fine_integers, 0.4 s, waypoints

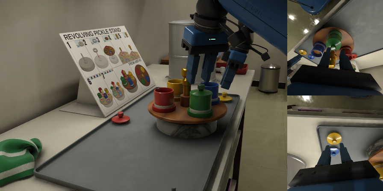R 399 -259 69, 28 6 -96, -22 97 0, 31. L 423 53 166, 20 -22 -96, 73 68 0, 31. Base. Camera 272 687 324, 41 -86 -30, -91 -42 -3
39896,-25906,6906,-3185,28293,464,3075,42254,5272,16639,11447,26266,-1751,3073,0,0,0

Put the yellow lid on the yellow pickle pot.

39940,-25927,3872,-3194,28287,458,3075,51312,6391,17249,10728,26602,-1569,3072,16,-2,0
